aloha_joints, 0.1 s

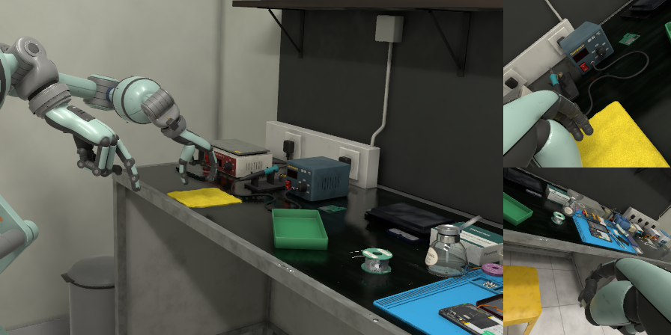R joints 92 57 -80 130 -117 84 -112, 488 -187 192, 1 0 -100, 100 9 1, 0, tips 33 78 94, 29 109 121, 5 40 64, -10 38 59. L joints 46 71 -52 123 39 -93 88, 488 401 59, 0 1 -100, -73 -69 0, 54, tips 15 -13 124, 24 -81 126, 6 -82 125, -10 -40 66. Torso joints 318. Camera 911 -1066 460, -18 95 -23, 98 20 4
[0.803, 1.241, -0.906, 2.138, 0.680, -1.616, 1.533, 0.56, 0.015, -0.013, 0.124, 0.024, -0.081, 0.126, 0.006, -0.082, 0.125, -0.010, -0.040, 0.066, 1.610, 0.997, -1.395, 2.270, -2.039, 1.459, -1.962, 0.00, 0.033, 0.078, 0.094, 0.029, 0.109, 0.121, 0.005, 0.040, 0.064, -0.010, 0.038, 0.059, 0.318]

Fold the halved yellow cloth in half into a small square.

[0.792, 1.249, -0.908, 2.133, 0.672, -1.586, 1.528, 0.50, 0.015, -0.015, 0.124, 0.024, -0.077, 0.126, 0.006, -0.078, 0.125, -0.010, -0.040, 0.066, 1.610, 0.997, -1.395, 2.271, -2.039, 1.459, -1.962, 0.00, 0.033, 0.078, 0.094, 0.029, 0.109, 0.122, 0.005, 0.040, 0.064, -0.010, 0.038, 0.059, 0.318]
